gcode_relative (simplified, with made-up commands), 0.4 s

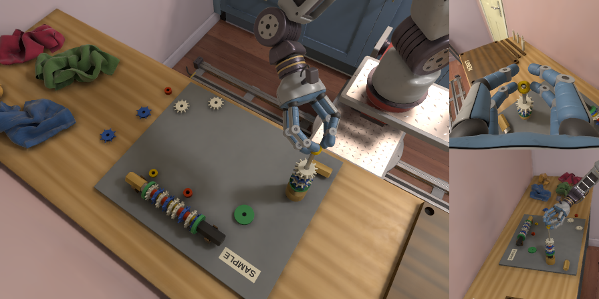R 724 -92 296, 53 73 -42, 81 -59 0, 14, tips 18 -15 146, 18 14 146, -18 18 147, -18 -20 147. Base. Camera 1074 -55 853, -37 -30 -88, -57 82 -4

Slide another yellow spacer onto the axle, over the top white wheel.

G91 G1 X0.8 Y-0.4 Z-54.4 A0.0 B0.0 C0.0 S13.8
